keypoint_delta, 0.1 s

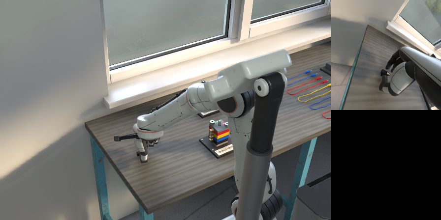R -90 1114 1238, 0 100 5, -15 -5 99, 13, tips 24 42 155, 25 91 157, 9 62 105, -14 57 94, -30 55 84. Base. Camera 1128, 0 59 81, 100 0 0

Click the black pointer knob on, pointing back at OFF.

R501501500499500496498499505t500500500i500500500m500500500r500500500l501499499 B500500500
